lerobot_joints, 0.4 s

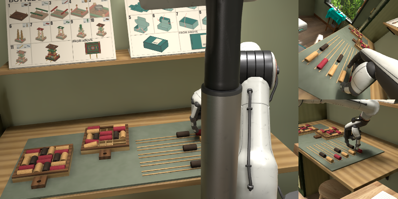R joints 27 29 77 0 107 -149, 602 -142 70, 0 0 -100, 13 99 0, 41, tips 21 23 176, 21 109 178, 9 62 105, -14 57 93, -30 55 85. Torso joints 425. Base. Camera -401 340 629, 90 -23 -36, -27 -96 -6
{"j1.pos": 26.9, "j2.pos": 28.8, "j3.pos": 77.1, "j4.pos": 0.4, "j5.pos": 107.3, "j6.pos": -149.3, "grip.pos": 30, "thumb_x.pos": 21.1, "thumb_y.pos": 23.2, "thumb_z.pos": 176.3, "index_x.pos": 21.2, "index_y.pos": 109.1, "index_z.pos": 177.8, "middle_x.pos": 9.1, "middle_y.pos": 61.8, "middle_z.pos": 105.0, "ring_x.pos": -13.8, "ring_y.pos": 56.6, "ring_z.pos": 93.4, "little_x.pos": -30.3, "little_y.pos": 55.4, "little_z.pos": 84.7, "t1.pos": 425.2, "forward.pos": 0.0, "left.pos": 0.0, "turn_left.pos": 0.0}

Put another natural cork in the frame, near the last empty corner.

{"j1.pos": 26.9, "j2.pos": 29.2, "j3.pos": 79.5, "j4.pos": 2.2, "j5.pos": 103.9, "j6.pos": -148.8, "grip.pos": 23, "thumb_x.pos": 21.1, "thumb_y.pos": 29.2, "thumb_z.pos": 176.3, "index_x.pos": 21.2, "index_y.pos": 99.1, "index_z.pos": 177.8, "middle_x.pos": 9.1, "middle_y.pos": 62.1, "middle_z.pos": 104.8, "ring_x.pos": -14.5, "ring_y.pos": 56.8, "ring_z.pos": 93.6, "little_x.pos": -29.9, "little_y.pos": 55.3, "little_z.pos": 84.7, "t1.pos": 425.2, "forward.pos": 0.0, "left.pos": 0.1, "turn_left.pos": 0.0}
